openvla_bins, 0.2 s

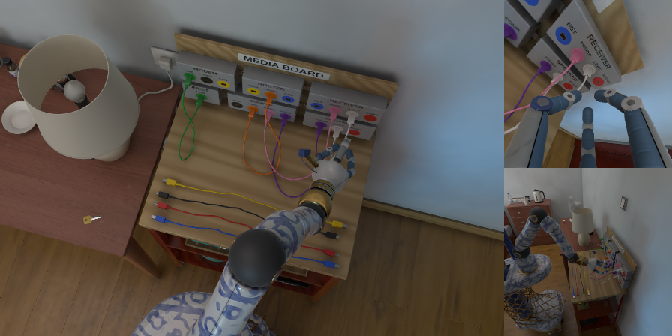R 231 -49 1363, 41 -65 64, 87 7 -50, 24, tips 0 -20 147, 17 10 147, -17 10 146. Base. Camera 2248, 0 -33 -94

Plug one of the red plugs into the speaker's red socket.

117 154 128 132 141 167 42 128 128 128 128 128 128 128 128 128 128 128 128
